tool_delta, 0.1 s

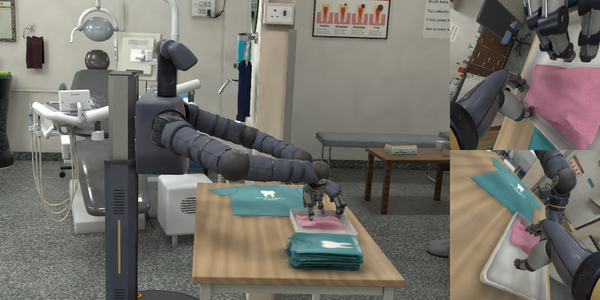R 313 620 1926, 9 98 17, -2 -17 99, 78, tips 15 12 125, 21 103 125, 4 105 125, -12 106 122, -27 85 109. L 415 665 2070, 17 97 15, -81 5 58, 43, tips 15 -18 124, 24 -76 125, 6 -76 126, -10 -40 66, -21 -40 59. Base. Camera 705, 1 21 98, 100 -3 0

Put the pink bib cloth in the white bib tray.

R500500500500500500499t500500500i500501499m500500500r500500500l500501500 L502502508500500500501t500500500i500500500m500500500r500500500l500500500 B500500500
